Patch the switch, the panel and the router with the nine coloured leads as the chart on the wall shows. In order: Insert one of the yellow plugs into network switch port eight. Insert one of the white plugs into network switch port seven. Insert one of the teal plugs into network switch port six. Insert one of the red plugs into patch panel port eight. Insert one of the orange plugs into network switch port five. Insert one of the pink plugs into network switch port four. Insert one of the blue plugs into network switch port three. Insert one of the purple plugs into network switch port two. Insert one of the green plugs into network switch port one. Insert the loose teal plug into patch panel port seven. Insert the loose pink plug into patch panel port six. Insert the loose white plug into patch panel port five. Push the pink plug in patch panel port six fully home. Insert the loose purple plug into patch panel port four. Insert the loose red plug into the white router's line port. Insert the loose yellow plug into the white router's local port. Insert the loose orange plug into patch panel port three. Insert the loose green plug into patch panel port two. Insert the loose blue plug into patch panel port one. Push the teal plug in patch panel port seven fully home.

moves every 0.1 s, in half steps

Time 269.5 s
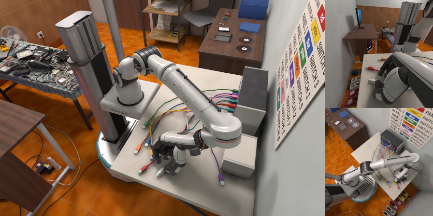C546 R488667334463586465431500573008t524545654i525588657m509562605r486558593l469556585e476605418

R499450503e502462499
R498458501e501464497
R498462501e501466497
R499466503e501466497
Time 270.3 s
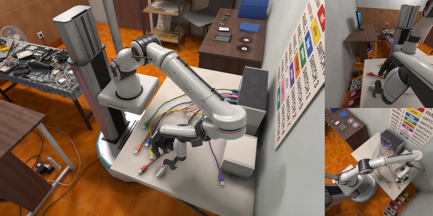C546 R488657334462586465432500573008t524545654i525588657m509562605r486558593l469556585e477593417

hold
hold
B504500500
B516500500
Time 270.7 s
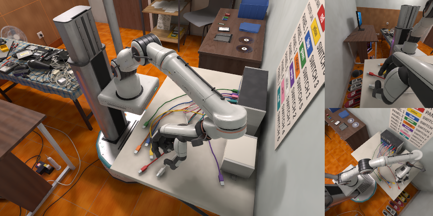C546 R489656334463586465432500573008t524545654i525588657m509562605r486558593l469556585e477593417

B530500500
B537500500
B532500500
B517500500
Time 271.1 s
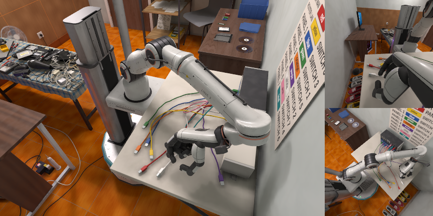C546 R503657328462586465432500573008t524545654i525588657m509562605r486558593l469556585e490593412

hold
hold
hold
hold
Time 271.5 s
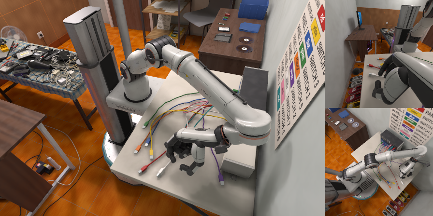C546 R502656329462586465432500573008t524545654i525588657m509562605r486558593l469556585e491593412

hold
hold
R492510506501496502500t500501501i500498500
R483524510504494503500t501500500i500499499
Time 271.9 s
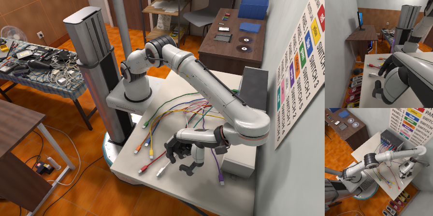C546 R502657329462586465431499572008t524545654i525587657m509562605r486558593l469556585e491592412

R476532514504492503500t501503499i501496498m500500499r500500499l501500499
R473534513504490503500t500502500i500497500m500500501r500499501l501500500
R477530513504490503500t500501500i500499500
R483522510t500504499i500497499m500500498r500500498l500500498
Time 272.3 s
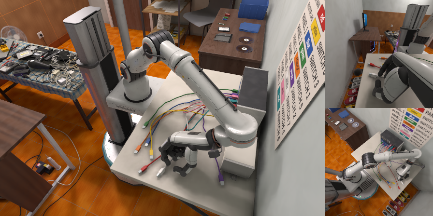C546 R497665331462586464426495567005t524548654i525585656m509562605r486557594l470555585e488589415

R490510507501498502500t500499500i499500500m499500500r500501500l501500500
Rt500502499i500497499m500500499r500500499l500500499
Rt500500501i500500501m500500502r500500502l500500501
Rt500502500i500498500m500500501r499500500
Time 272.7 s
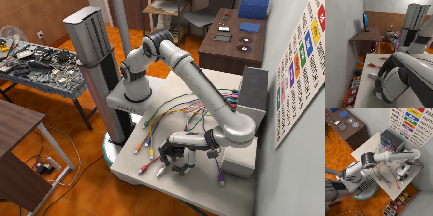C546 R496667332462585464425495566002t525549654i526583656m509562605r486557593l470556584e488588415

R497498499t500501501i500499501r500500501
R496506486502500499500t500501500i500499500
R495514471504500503500t500504499i501496498m500500497r500500498l501500498
R493516475504500505500t500501500i500499500m500500501r500500501l501500500
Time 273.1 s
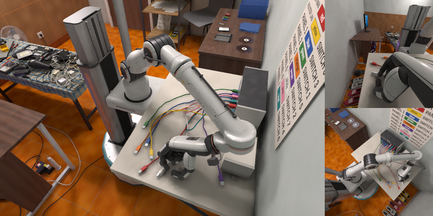C546 R495669328461586466426492566000t525552654i526581656m509561603r486557593l470556584e489591412

R490512489505500506500i500500501r500500501
R487506501507500510500r500500501l500500501
R486502509510500511500t500499501i500501500
R484502514510500511500
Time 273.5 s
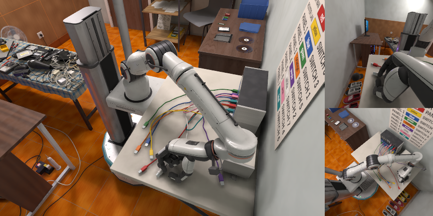C546 R492670328455585472427483566000t525551654i526582657m509561606r486557594l470556584e491596409

R481502516510500511500
R484500517506500508500
R484500514503500505500
R486498513
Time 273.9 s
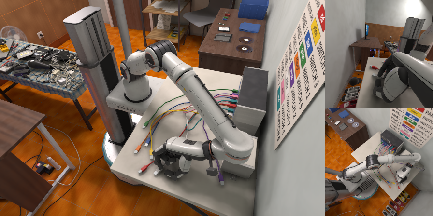C546 R489671331451583475427476564000t525551655i526582656m509561606r486557594l470556584e490595409

R488498512
R489500510499504498500i499500501
R491502509498506496500
R494502510496508495500i499501501
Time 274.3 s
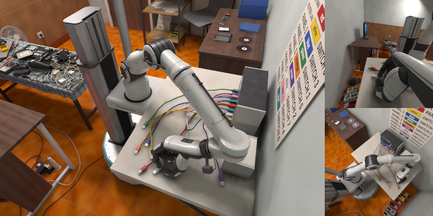C546 R487671333451584475429478567000t525551655i526581656m509561606r486557594l470556584e489593410

R495504509495512494500
R499506507491514491500
R500508504489514490500i499503502
R500508504494508492500i499504503
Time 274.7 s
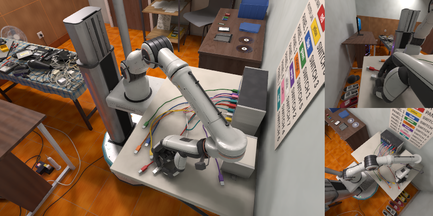C546 R487671333454585474435487574000t525551655i526580654m509561606r486557594l470556584e487592410

Ri499504504
Ri499505505
R499508503500500500500i498505505
Ri498506505
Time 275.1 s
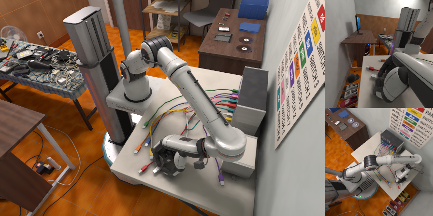C546 R487671334454585474435488575000t525551655i526580654m509561606r486557594l470556584e487592410

R499508503
Ri498507506
hold
Ri498508507
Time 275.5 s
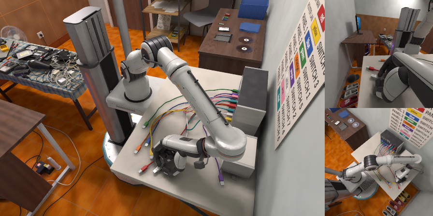C546 R487671334454585474434488575000t525551655i526581655m509561606r486557594l470556584e487592410

hold
hold
R496506500506500504500i497509506
R495506498510500506500
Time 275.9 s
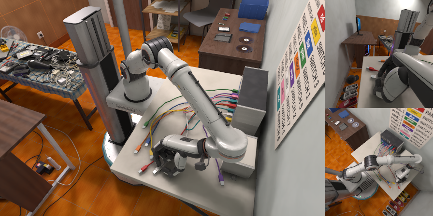C546 R487670333453585476435485574000t525551655i525582657m509561606r486557594l470556584e487592410

R494506501507502506500
R493506503504500505500
R491508504i498507504
R492508506
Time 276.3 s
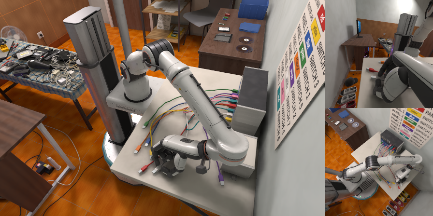C546 R486670334451584478435481574002t525551655i525586658m509562606r486557594l470556584e488594408

Rm499500500
Ri500499500
Ri501494497
Ri502494496
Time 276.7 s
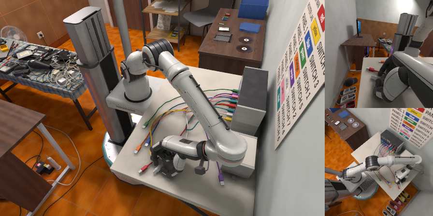C546 R485671334451584479435481574002t525551655i525587660m508561606r486557594l470556584e488594408

Ri502495496
R499496503
R499492503
R499488503
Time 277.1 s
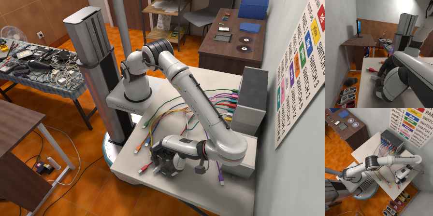C546 R485671334451584479435481574001t525551655i526584657m508561606r486557594l470556584e488594409

R501486502t500501499i499498499m501500499
R504484505t500504498i500495498m501500496r500501496l500501497
Rt501507496i501492496m501499495r500500496l501501496
Rt501505497i501494497m500500495r500500496
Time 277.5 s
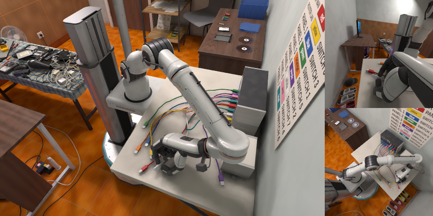C546 R486668335451584478435481574000t525551654i526582656m509561602r486557591l470556582e488593409

R498498501t500504498i500495498m500500495r500500496l501501496
Ri500497499m500500495r500500496
R501498502t500502499i500498499m500500497
R506500504501502502500t500501500i500499500m500500501r500500501l500499501
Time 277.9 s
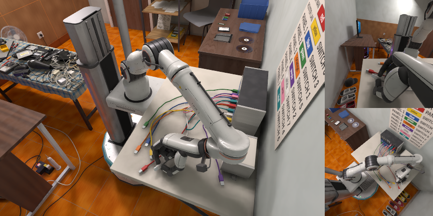C546 R486668334451584479435481574000t525551654i526582656m509561596r486557586l470557578e488593409

R510502506t500499500i500501500m500500503r500500503l500499502
R507502506501500502500m500500503
Rm500500502
Ri500499500
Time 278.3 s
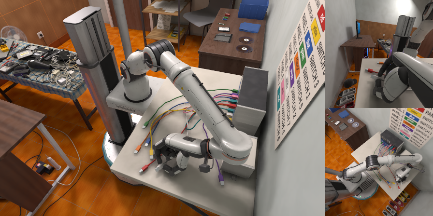C546 R488669335450584480436479574000t525550654i526583656m509561599r486557589l470556580e489595409

R499498503t500501500
hold
Ri500499499
hold
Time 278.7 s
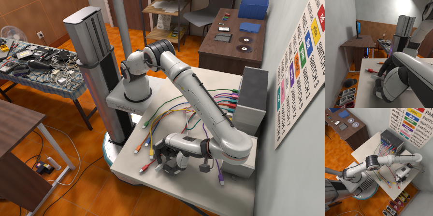C546 R488669335450584480436479574000t525550655i526583657m509561600r486557589l470556580e489595409

Rm499501506r500500504l500499505
Rt500502499i500498499m499501503r500500502l501499502
R498498501497500499500m500501499r499501499l501500500
R500498500489494492500r500501496l501501497
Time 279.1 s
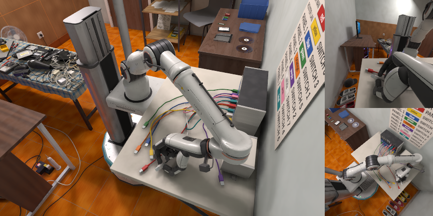C546 R488669335450584479436480574000t525551654i526582656m509562602r486557591l470556582e489595409

R504498498482490484500i500498500m500500496l500501497
R507500497475492479500m500500497r500501497l500501497
R509502496473496475500
R507504497474500473500t500502499
